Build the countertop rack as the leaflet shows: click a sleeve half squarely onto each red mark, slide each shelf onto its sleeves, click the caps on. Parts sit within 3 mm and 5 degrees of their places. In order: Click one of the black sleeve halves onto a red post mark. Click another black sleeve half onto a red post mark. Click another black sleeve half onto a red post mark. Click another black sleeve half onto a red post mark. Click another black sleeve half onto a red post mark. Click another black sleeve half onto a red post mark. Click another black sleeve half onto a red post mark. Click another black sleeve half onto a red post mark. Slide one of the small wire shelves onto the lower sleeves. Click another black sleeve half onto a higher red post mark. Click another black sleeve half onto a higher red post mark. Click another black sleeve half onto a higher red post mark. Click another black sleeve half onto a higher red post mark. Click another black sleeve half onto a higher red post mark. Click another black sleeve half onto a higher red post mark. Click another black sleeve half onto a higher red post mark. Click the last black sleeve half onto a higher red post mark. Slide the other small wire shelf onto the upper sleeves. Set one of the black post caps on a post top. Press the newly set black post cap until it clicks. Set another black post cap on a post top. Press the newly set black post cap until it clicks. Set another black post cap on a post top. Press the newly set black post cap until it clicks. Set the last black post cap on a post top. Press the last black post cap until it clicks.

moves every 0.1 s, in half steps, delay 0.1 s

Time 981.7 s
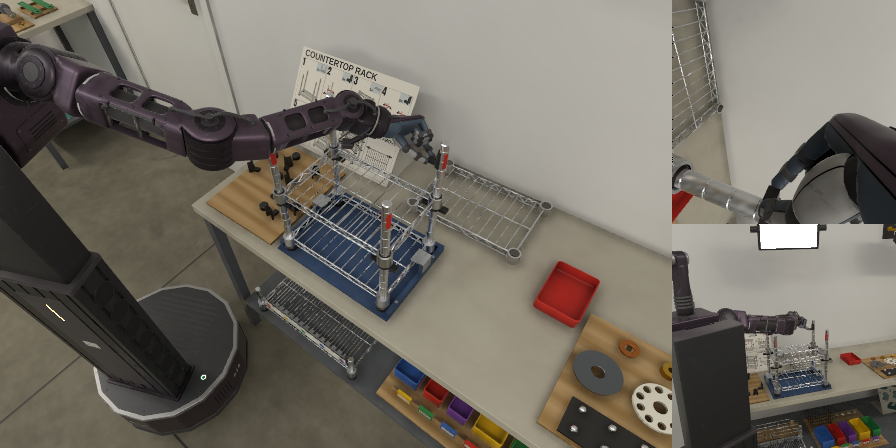C549 R538652427563557447565500576001t514529604i513548606m505537555r492536549l482534544e438616399

R408478531510502505500t499492501i499511500m500500502r500500502
R405484530512504507500r500497503l501498503
R404490531513504506500i500503500m500498504r500498503l501498503e471526466
R408492531513504506500m500499504r500499504
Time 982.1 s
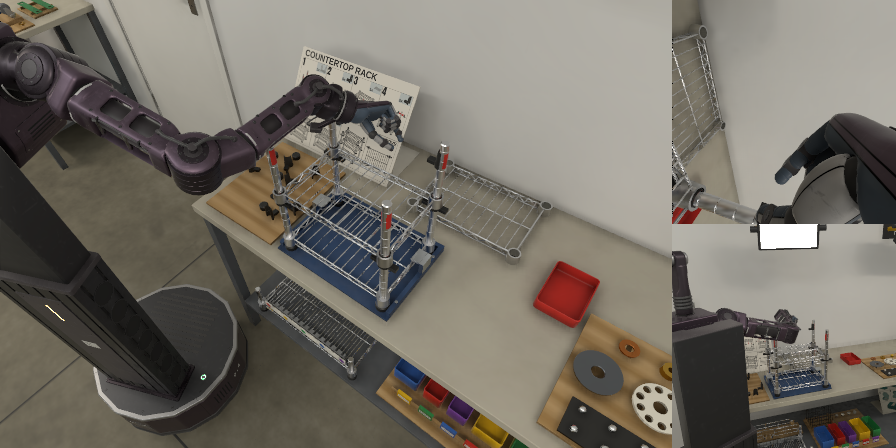C549 R518648434560563450566497575013t513522605i513558605m505537557r492534551l482533546e430624389

R419496526512504504500m500499503
R438496521511502502500m500500502r500500502l500500501
R464498514m500500502r500500501l500500501
Rr500500501l500500501
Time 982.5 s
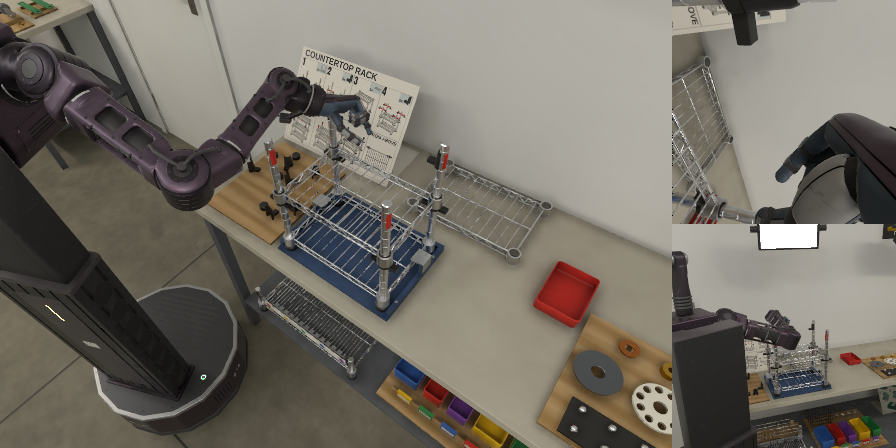C549 R505647439558568454567493574013t513521605i513558606m506536560r492534554l482532548e427627386

R498500501500502500500m500501501l500500501
R498500501m500501501
Rl500500501
hold
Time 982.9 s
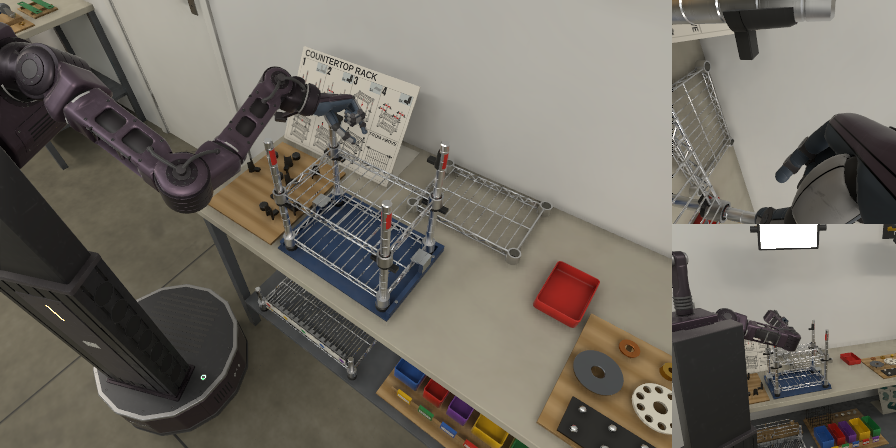C549 R503647439557568454568492573013t513521605i513558606m506536562r492534555l482532549e426628386

Rl500501501
B500501500
B498509500
B495524500
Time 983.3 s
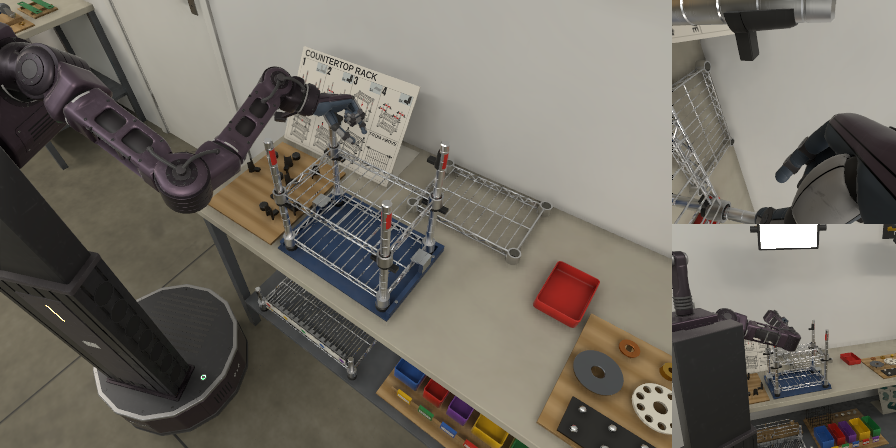C549 R503648439557568454568492573013t513521605i513558606m506537562r492534555l482533550e426628386

B492536500
B492540499
R491494501 B493532499
B497516500
